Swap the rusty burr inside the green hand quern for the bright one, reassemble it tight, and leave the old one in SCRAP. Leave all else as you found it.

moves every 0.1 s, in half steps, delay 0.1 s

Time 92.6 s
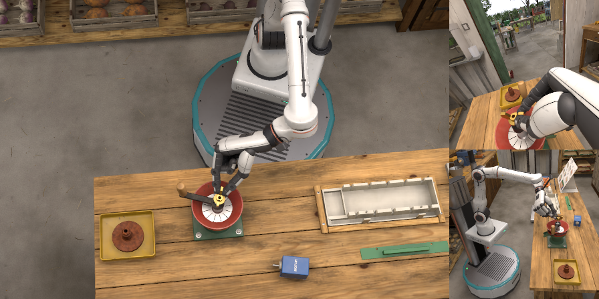C566 R507889389471568432408500539000t522556676i525577679m509564589r486561579l469559572e553836525

R496502502499500497500
R492504505499500495500
R492506505497500494500
R492506505499500495500
R495506504500500496500
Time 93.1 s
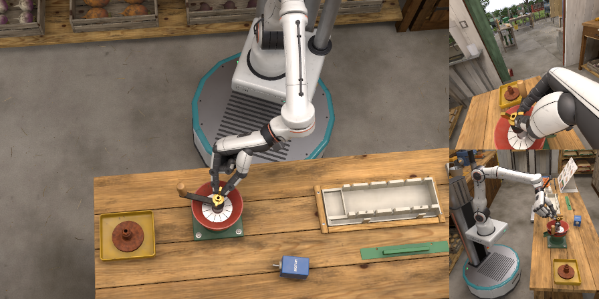C566 R506890389474568432408503539000t522556676i525577679m509564589r486561579l469559572e553835526

R498506503
R499508502
R499510502
R499508502
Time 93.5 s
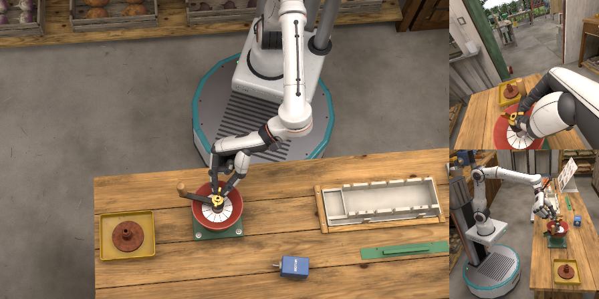C566 R506892389475569432408505539000t522556676i525577679m509564589r486561579l469559572e553835525

R499508502
R499508502t505518494i502481493
R499508502
hold
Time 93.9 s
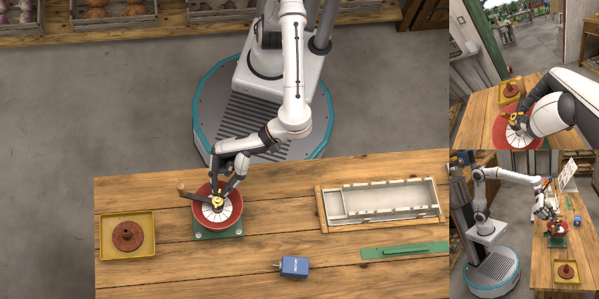C566 R506894389475569432408505539000t522556676i524577679m509564589r486561579l469559572e553835525

hold
R499502502t503509497i501490496
Rt499500500i500501500
Rt500499500
Rt500499500i500501500
R499502502t500498500i500502500
Rt500498500i500503500
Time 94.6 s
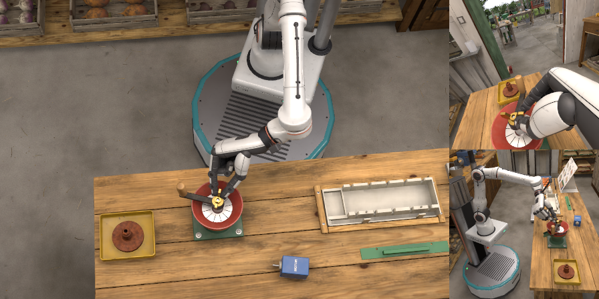C566 R506895390475569432408505539000t522553677i524579679m509564589r486561579l469559572e553836525

Rt500491499i498510499m500499506r500498505l501498505
Rt500487500i497515500l500498505
Rt500483500i498516499m500499510r500497509l501497508
Rt500483501i499515500m500500506r500499506l500499505
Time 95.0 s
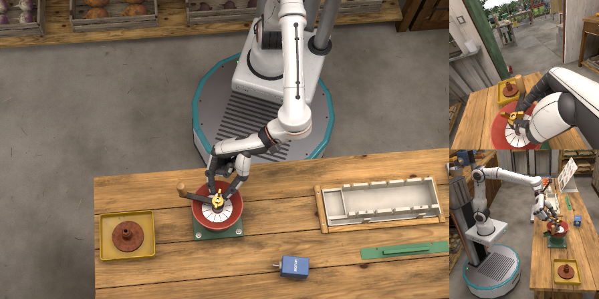C566 R506895389475569432408505539014t522542676i522592679m509563595r486559584l469557577e553836525

Rt499486500i499513500m500502505r500501505l500500504
Rm500500503r500500503l501500502
Rt500497500m500500503r500500503l501500502
Rm500500502r500499502l501500502
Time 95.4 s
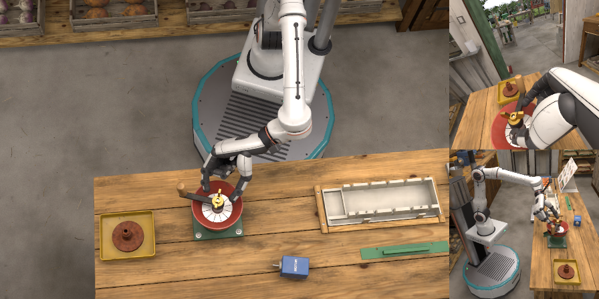C566 R506895389475569432408505539037t521526677i521606678m509563602r486559591l469556582e553836525

Rm500500502r500499502l500500502
hold
Rm500499502
hold
R499496502
hold
R504496498505500499500
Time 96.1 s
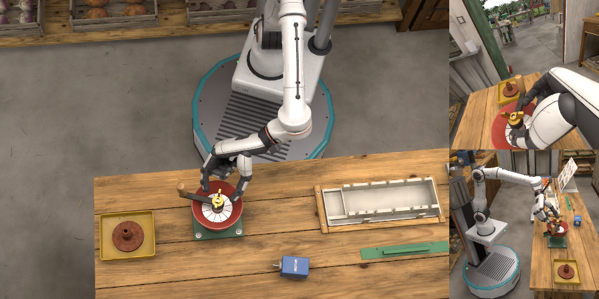C566 R506895389475569432408505539037t521526677i521607678m509562605r486557593l469556584e553836525

R507494492516500496500
R509494489523500493500
R510494487525498494500
R508494486525498494500
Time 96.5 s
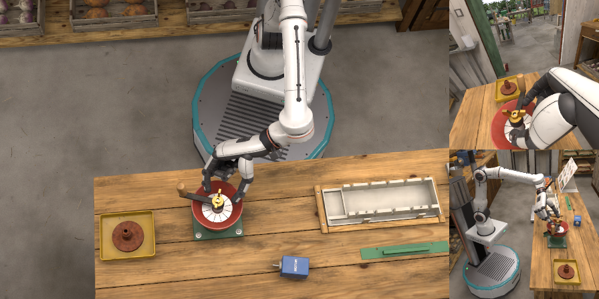C566 R508894388477578441408503540037t521526677i521607678m509562605r486557593l469556584e553837518

R510494487526500492500
R507494488526500492500
R508494486525498494500
R516496493517498494500
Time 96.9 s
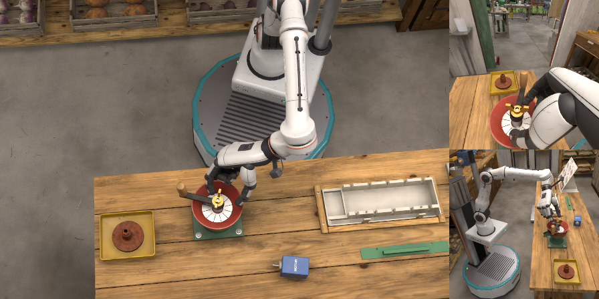C566 R510894386482589457408501539037t521526677i521607678m509562605r486557593l469556584e553841506

R529498506
R541496506
R549498492500500500500
R540500468
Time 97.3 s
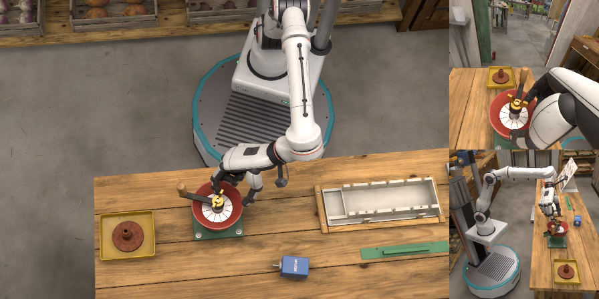C566 R517894386484591462408500539039t521526677i521610679m509562605r486557593l469556584e555843503

R515502446i501496499
R483500441
R456500453i501496499
R441498482
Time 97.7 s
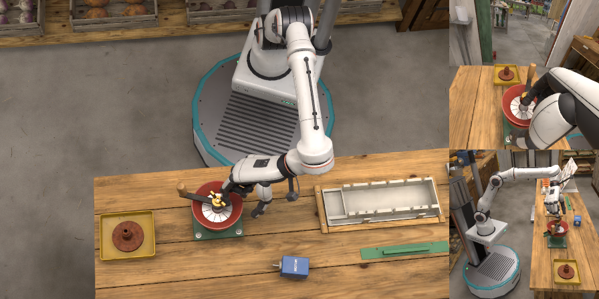C566 R519894375484592464408500540037t522526677i521606677m509562605r486557593l469556584e555850491

R441498514
R457498542i500503501
R481496563i500504501
R514496566i499504501
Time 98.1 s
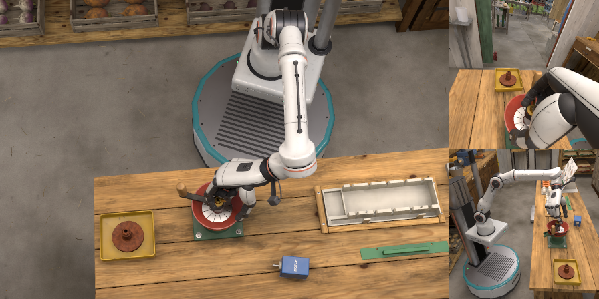C566 R509894378484592463408500539036t521526677i522604678m509562605r486557593l469556584e552845499

R540498554i499504501
R555500525i499502500
R556500491
R540500463i500497499
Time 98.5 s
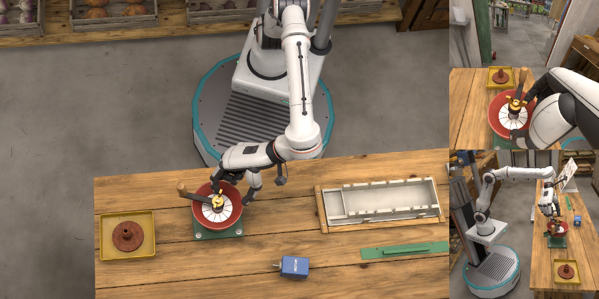C566 R516894387484591462408500538039t521526677i521610679m509562605r486557593l469556584e554842506

R516500442
R485500440i500496500
R457500451i500496500
R442498480
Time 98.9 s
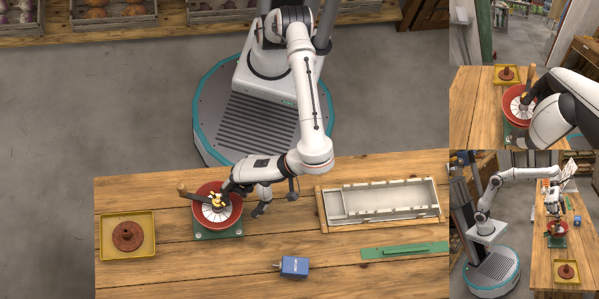C566 R520894376484592463408500540038t521526677i521608678m509562605r486557593l469556584e556848494

R439498513i501499500
R454498542
R478498564i500503500
R512498565i500504500
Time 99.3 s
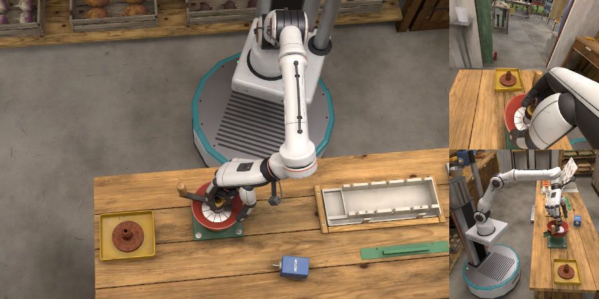C566 R509894378484592463408500539036t521526677i522604678m509562605r486557593l469556584e552845499

R539498556
R554498527i499502500
R557500494i499499500
R543500463i499497500
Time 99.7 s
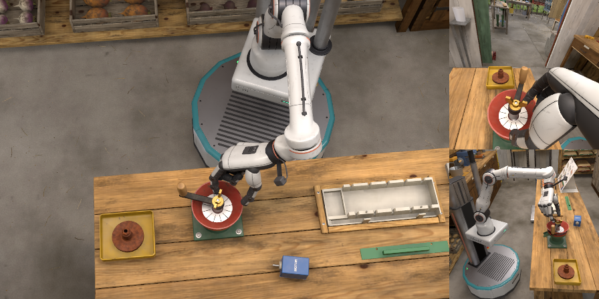C566 R517894387484591462408500539039t521526677i521611678m509562605r486557593l469556584e555842504

R518500441i500496500
R486500441i501495500
R459500452i501495500
R442498477i501497500
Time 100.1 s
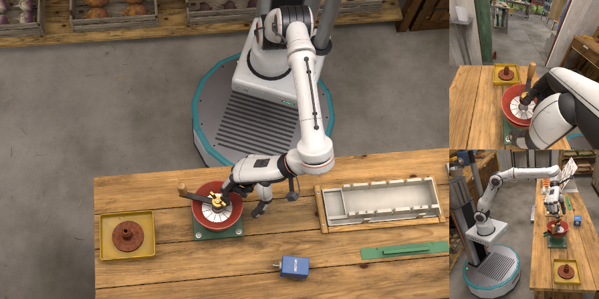C566 R520895377484592463408500540038t521526677i520608678m509562605r486557593l469556584e556848494

R438498510
R453500540
R477498563i500504500
R510498566i500504500
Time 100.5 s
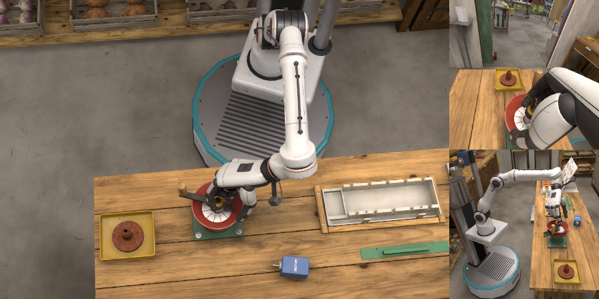C566 R509895378484592463408500539035t521526677i522603678m509562605r486557593l469556584e552845498

R538498557i499504500
R555498528i499502500
R558498497
R544500465
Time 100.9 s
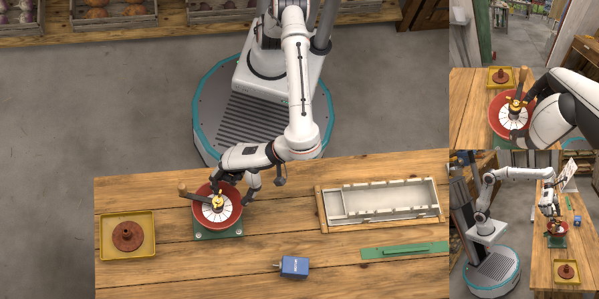C566 R517895387484591462408500539039t521526677i521610678m509562605r486557593l469556584e555842505

R520502442i500497500
R489500440i500495500
R458500450
R442498477i501497500
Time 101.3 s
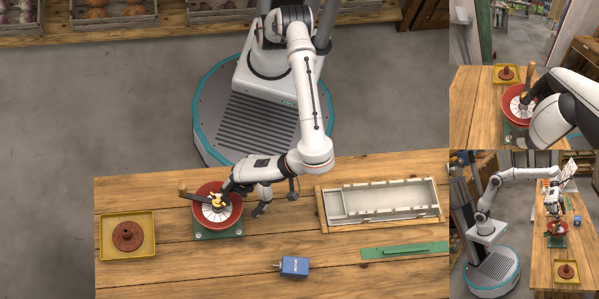C566 R519895375484592463408500540037t522526677i520607678m509562605r486557593l469556584e555850491

R439498508
R454498538
R475498562i500504500
R505498563i499504500
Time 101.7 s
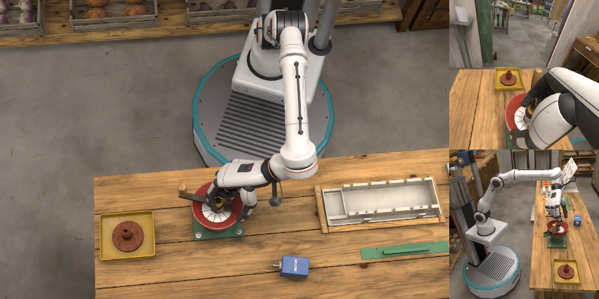C566 R509895378484592463408500539035t521526677i522603678m509562605r486557593l469556584e552845498

R527498549i499504500
R530498527i499502500
R516498512
R504498505
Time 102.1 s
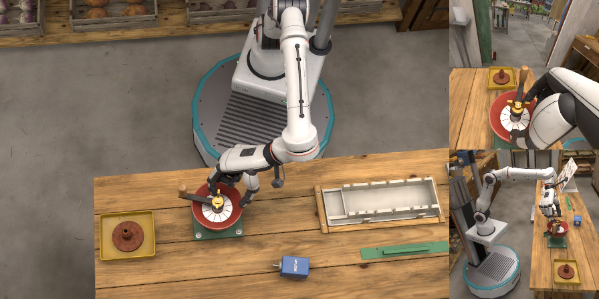C566 R513895386484591462408500539039t521526677i521610678m509562605r486557593l469556584e553842505

R501498503
Ri500497500
hold
R503498502i500496499
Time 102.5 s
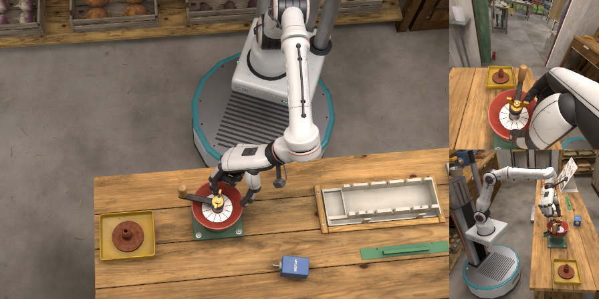C566 R514895386484591463408500539039t522526677i521610678m509562605r486557593l469556584e554842505

R509498501i500496499
R512498500i500495499
R511498502
R512498503
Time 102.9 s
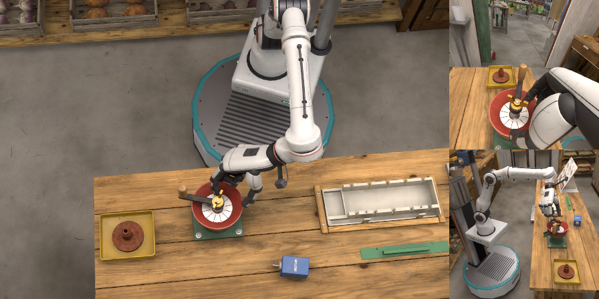C566 R515895386484591463408500539039t522526677i521610678m509562605r486557593l469556584e554842504

R512498503i500494500
R512498500i500493500
R510498499
R510498499i501492500
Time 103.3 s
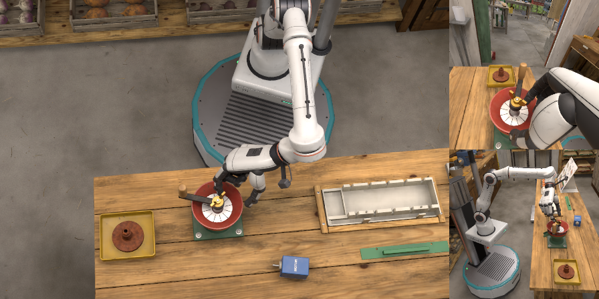C566 R517895386484591463408500539039t522526677i521610678m509562605r486557593l469556584e555842504

R511500497i501491499
R512500495i501490499
R512500495i501489499
R511498493
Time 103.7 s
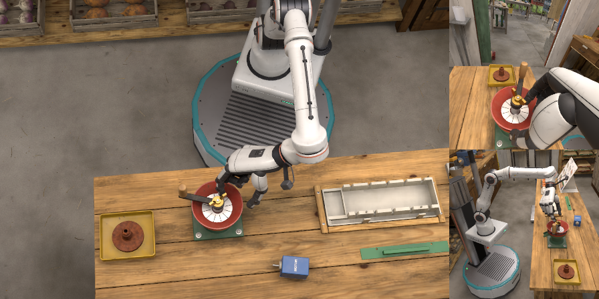C566 R518895385484591463408500539039t521526677i520611678m509562605r486557593l469556584e555843503

R511498493i502488499
R508498491i502489499
R506498490
R506498490i502490498
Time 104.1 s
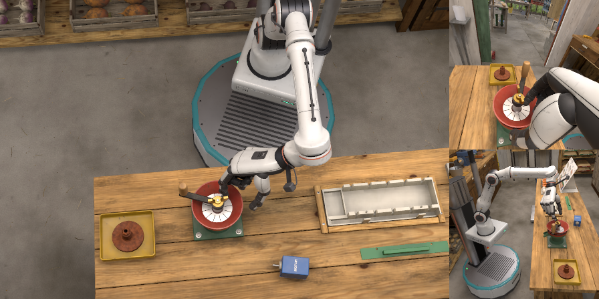C566 R520895383484592463408500540038t521526677i521608678m509562605r486557593l469556584e556844501

R504498489i502489498
R504498486
R504498486
R502498485
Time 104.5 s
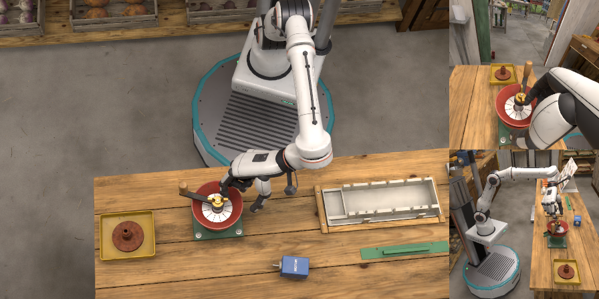C566 R520895382484592463408500540038t521526677i520609678m509562605r486557593l469556584e556845498

R500498484i504487499
R499498483i505486499
R498498480i505485499
R500500500500500500500
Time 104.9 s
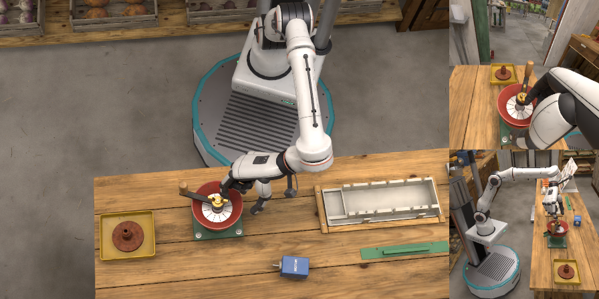C566 R520895380484592464409500541039t521526677i519610678m509562605r486557593l469556584e556847496

Ri506484499
hold
hold
Ri502492499
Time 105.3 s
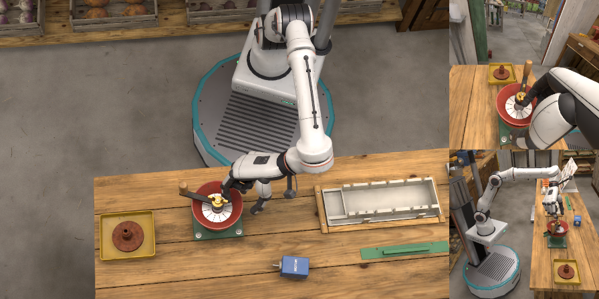C566 R521895381483592464410500543035t521526677i522603678m509562605r486557593l469556584e556846496

Ri502493499
hold
R498496503t500495500i502500500
R499492513t500489500i502507500
R501476514t500486500i501515501
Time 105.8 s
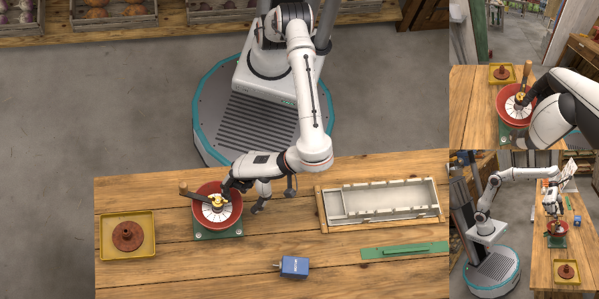C566 R521895382484592464409500542041t521521677i524605678m509562605r486557593l469556584e556845498

R501454510i500517500
R500438512496502502500i498511500
R502432520491504507500
R509436547482510510500i498501500
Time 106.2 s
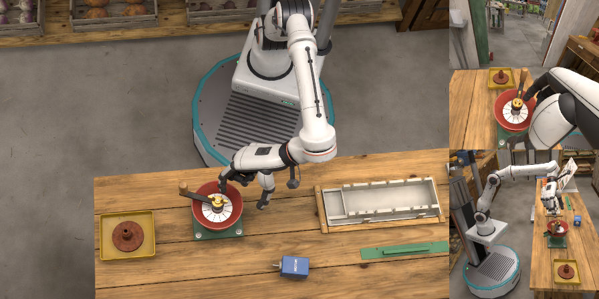C566 R521883384481590461410500543060t521511677i522622678m509562605r486557593l469556584e556844501

R517446577475514515500
R522460597468518518500
R523474602467520520500
R520486591474516517500
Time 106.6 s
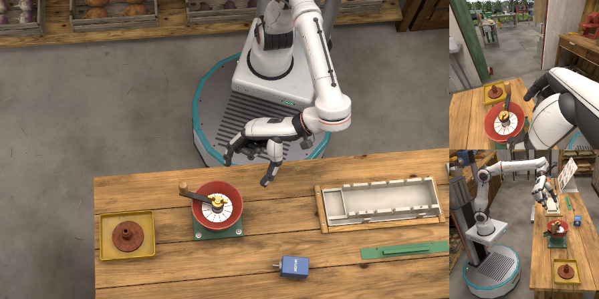C566 R524873402465576445416499553060t521511677i521622678m509562605r486557593l469556584e557836523

R514492571484512511500l501499500
R506498541492508505500
R501502517
hold
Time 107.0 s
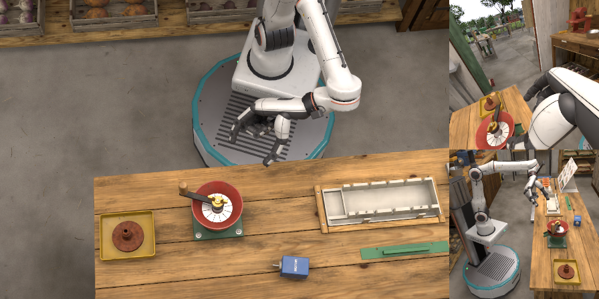C566 R526872412458569441418500558060t521511677i521622678m509562605r486557594l470555585e555834533

hold
R499498502
hold
hold
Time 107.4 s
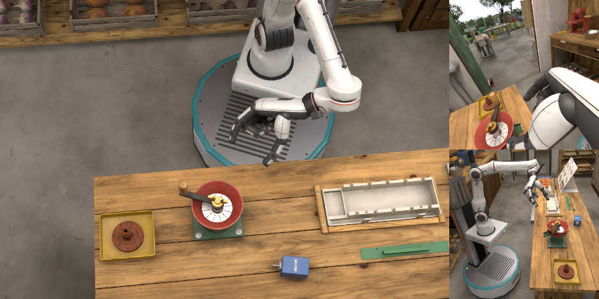C566 R526872412458569442419500558060t521511677i521622678m509562605r486557594l470555585e555834532

hold
hold
hold
hold
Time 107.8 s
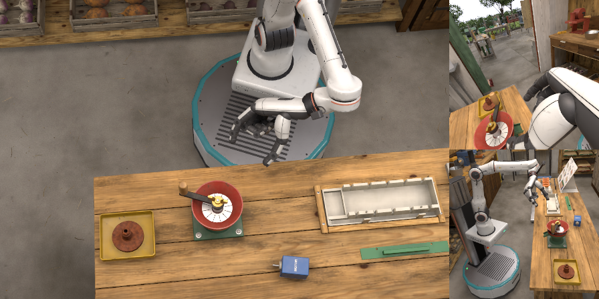C566 R526872412458569442419499558060t521511677i521622678m509562605r486557594l470555585e555834532

hold
hold
hold
hold
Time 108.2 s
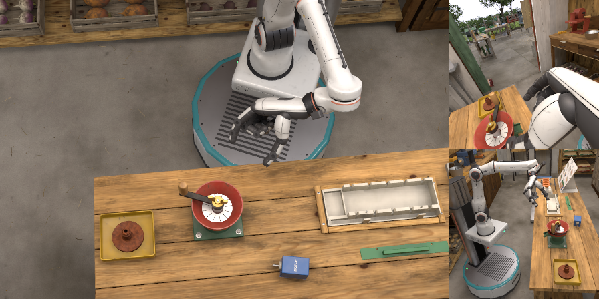C566 R526872412458569442419499558060t521511677i521622678m509562605r486557594l470555585e555834532

done
